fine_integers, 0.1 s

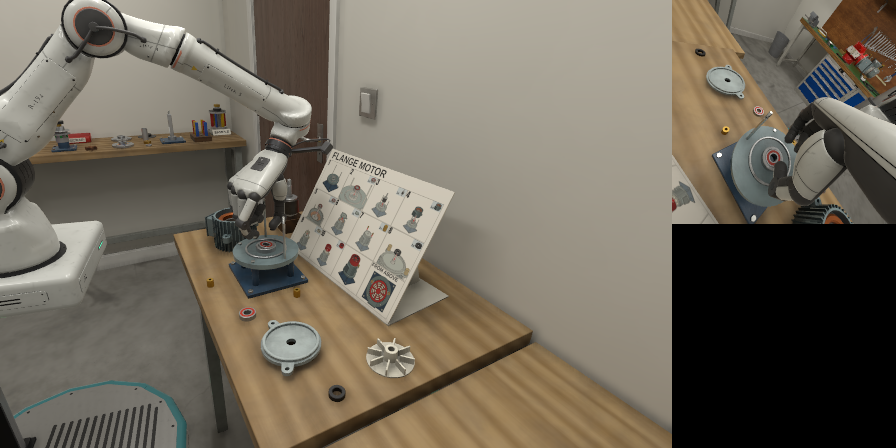R 571 -57 111, -2 0 -100, -78 -62 2, 22, tips 24 36 155, 24 98 156, 9 61 106, -14 57 94, -31 56 85. Base. Camera 459 -889 512, 30 86 -41, 95 -32 3
57086,-5685,11066,28239,-13573,-316,2247,2353,3577,15472,2365,9762,15642,909,6147,10555,-1416,5691,9402,-3075,5580,8455,0,0,0

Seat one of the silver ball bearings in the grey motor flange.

57096,-5659,11026,28236,-13576,-314,2506,2310,3397,15474,2312,9912,15634,827,6135,10542,-1430,5693,9353,-3004,5600,8376,-10,-6,1
